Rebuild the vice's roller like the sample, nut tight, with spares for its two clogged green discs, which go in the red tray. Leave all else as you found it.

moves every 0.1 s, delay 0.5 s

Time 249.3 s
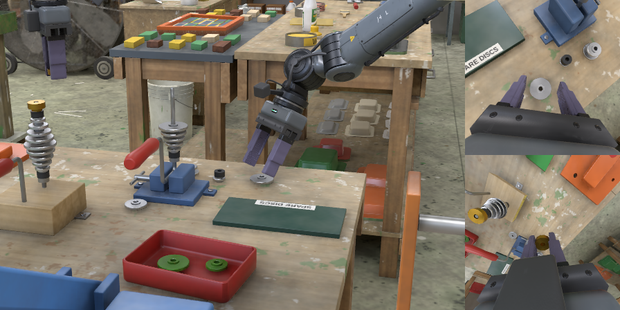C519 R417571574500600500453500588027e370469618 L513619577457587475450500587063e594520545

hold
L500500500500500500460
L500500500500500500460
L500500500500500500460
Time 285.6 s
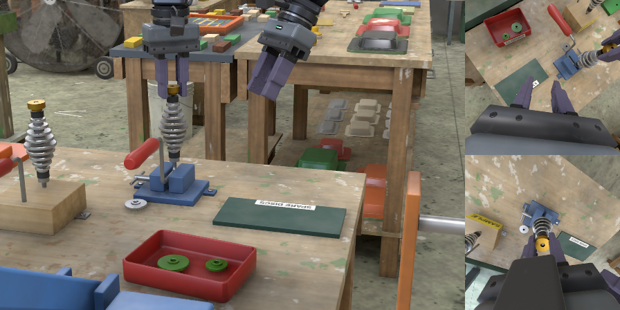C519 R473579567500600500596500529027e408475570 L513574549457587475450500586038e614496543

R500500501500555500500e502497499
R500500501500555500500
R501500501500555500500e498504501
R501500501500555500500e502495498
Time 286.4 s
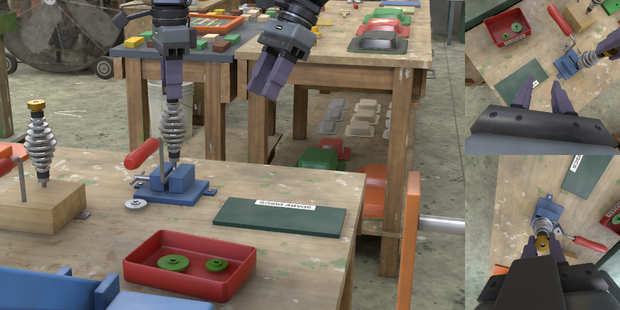C519 R472579567500600500520500402027e406480572 L513574549457587475450500586038e614496544

R500500500500545500500
R500500500500534500511
R500500500500519500500
hold
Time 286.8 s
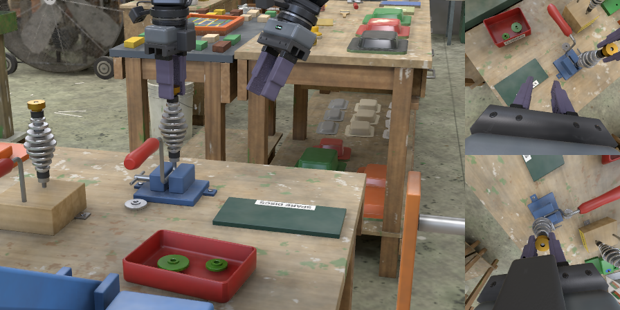C519 R472579567500600500440500420027e406480572 L513574549457587475450500587038e614496544

R500500500500501500500
hold
hold
R500499500500498500500
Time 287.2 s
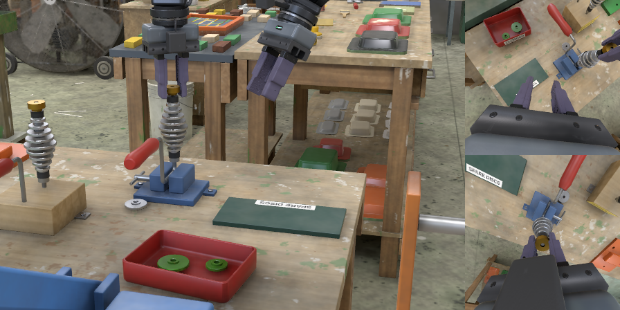C519 R473579567500600500405500468027e406480572 L513574549457587475450500586038e614496544

R500499500500487500500
R500500500500473500500e503493498
R500500500500459500500
R500500500500450500500
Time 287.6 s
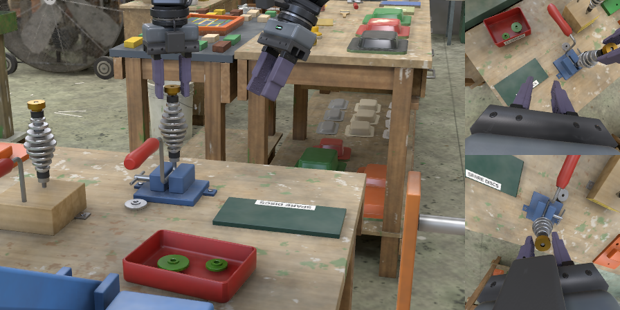C519 R473579567500600500405500470038e406481572 L513574549457587475450500586038e614496544

R500500500500446500500e506489497
R500500500500445500500
R500500500500445500500
R500500500500445500500e505488497
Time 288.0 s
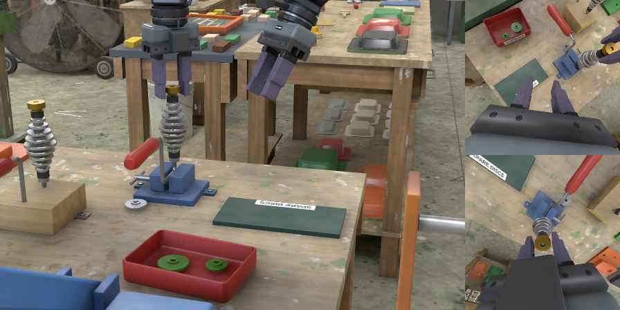C519 R473579567500600500417500444038e406479572 L513574549457587475450500587038e614496544

R500500500500445500500
R500500500500446500500
R500500500500446500500e507488497
R500500500500445500500
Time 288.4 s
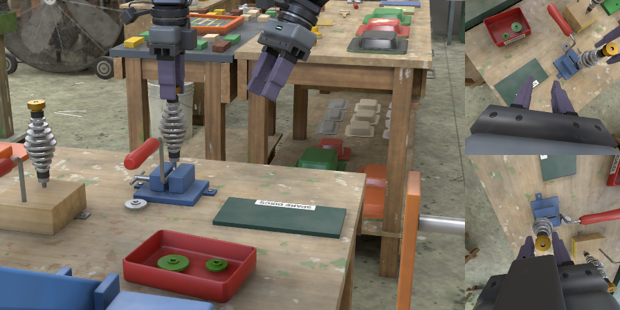C519 R473579567500600500484500401038e408475570 L513574549457587475450500586038e614496544

R500500500500445500500
R500500500500445500500e506489498
R500500500500445500500
R500499500500446500500
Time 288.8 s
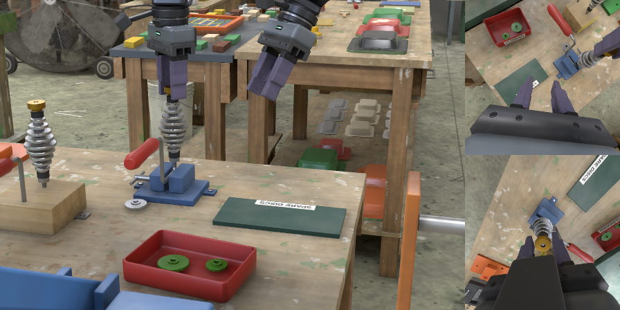C519 R473579567500600500563500422038e410470569 L513574549457587475450500586038e614496544

R500500500500446500500e500498500
R500500500500445500500
R500500500500445500500
R500500500500445500500e499501500
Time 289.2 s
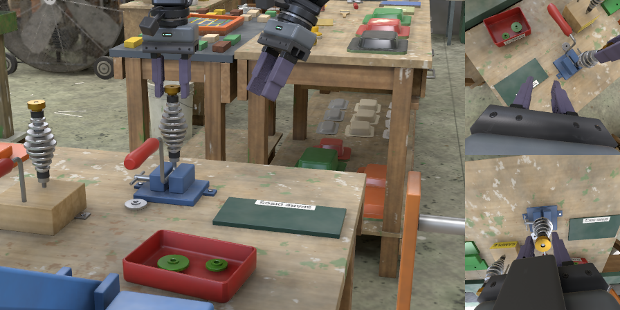C519 R473579567500600500600500495038e414465568 L513574549457587475450500586038e614496544

R500500500500446500500
R500500500500446500500e497502501
R500500500500445500500e497503501
R500500501501445500500
